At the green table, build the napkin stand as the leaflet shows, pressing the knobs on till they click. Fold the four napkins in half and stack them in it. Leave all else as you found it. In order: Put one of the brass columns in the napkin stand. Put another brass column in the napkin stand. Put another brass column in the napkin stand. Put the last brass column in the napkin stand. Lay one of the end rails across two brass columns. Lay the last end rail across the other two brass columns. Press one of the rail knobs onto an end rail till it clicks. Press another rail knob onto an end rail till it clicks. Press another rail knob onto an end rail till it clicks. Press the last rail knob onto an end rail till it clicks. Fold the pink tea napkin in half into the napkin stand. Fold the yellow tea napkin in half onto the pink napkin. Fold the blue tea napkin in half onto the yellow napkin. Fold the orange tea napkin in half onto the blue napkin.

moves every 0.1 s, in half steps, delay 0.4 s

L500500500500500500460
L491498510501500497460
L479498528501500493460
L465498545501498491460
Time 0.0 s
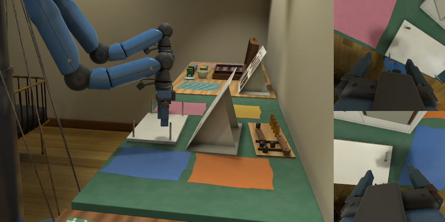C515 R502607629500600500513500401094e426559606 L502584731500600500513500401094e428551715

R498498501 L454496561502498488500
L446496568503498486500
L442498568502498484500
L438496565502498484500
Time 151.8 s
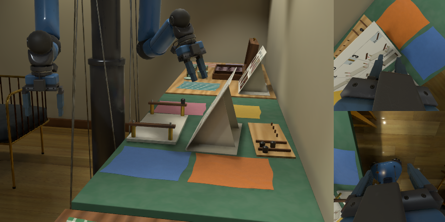C515 R406584568500600500400500495094e390537645 L540559616532592476412520457034e487543688

L589490491504524505500
L589504495505526507500
L580528499505526507500
L570552501505528507500
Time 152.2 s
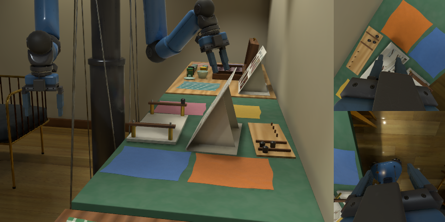C515 R406584568500600500400500495094e390537645 L559552612526594476406519473034e501542672

L555572503507528506500
L542582506507526506500
L534588508506524504500
L528590510506524504500
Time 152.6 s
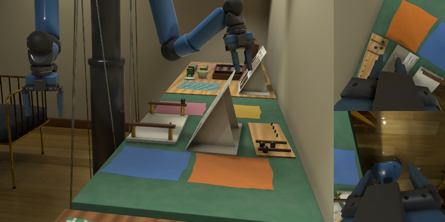C515 R406584568500600500400500495094e390537645 L578556611516596476401515493034e514539666

L524592510506522504500
L524594510506522504500
L521594509508522503500
L521590509508522503500
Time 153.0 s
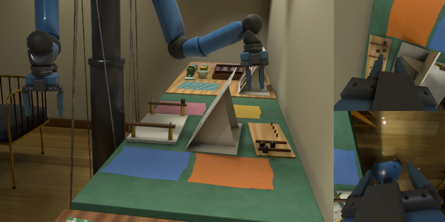C515 R406584568500600500400500495094e390537645 L588574613506597478401509514034e519537666

L519584509506520504500
L516576508504518505500
L512558508503514503500
L509540505503508501500
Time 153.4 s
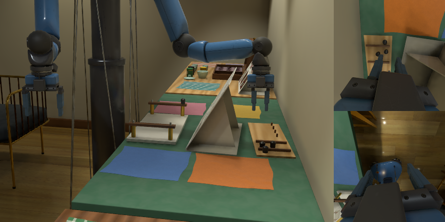C515 R406584568500600500400500495094e390537645 L593595615499599483405504531034e525534664

L503520503502504499500
hold
hold
hold
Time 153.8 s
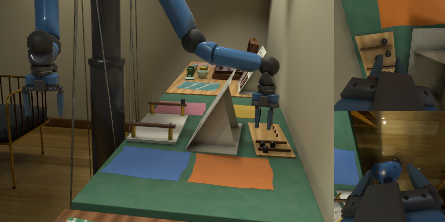C515 R406584568500600500400500495094e390537645 L597609616494599486409500542034e532530661

hold
L501516502
L501532502
L501538502
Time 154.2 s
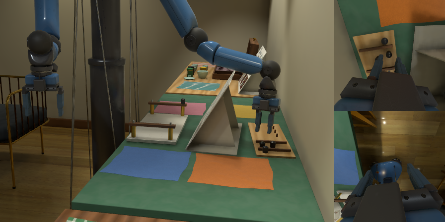C515 R406584568500600500400500495094e390537645 L597611616494599487410500544034e533529660

L502534499
L500520500
hold
hold
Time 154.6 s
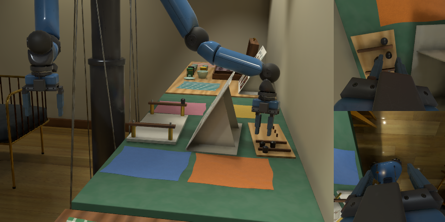C515 R406584568500600500400500495094e390537645 L597616617494599487410500544034e536527659

hold
L500502500
L500506500
L500510500
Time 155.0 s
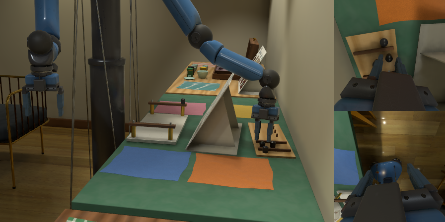C515 R406584568500600500400500495094e390537645 L597620617494599487410500544034e538526658

L500512500
L500510500500502500500
L500508500
L500510500
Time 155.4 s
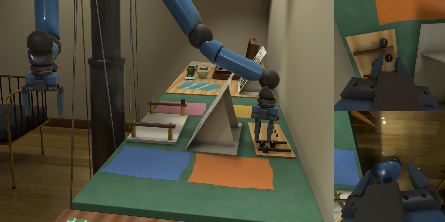C515 R406584568500600500400500495094e390537645 L597621617494599487410500544034e539525657

L501512502
L503510501
L500504500
hold
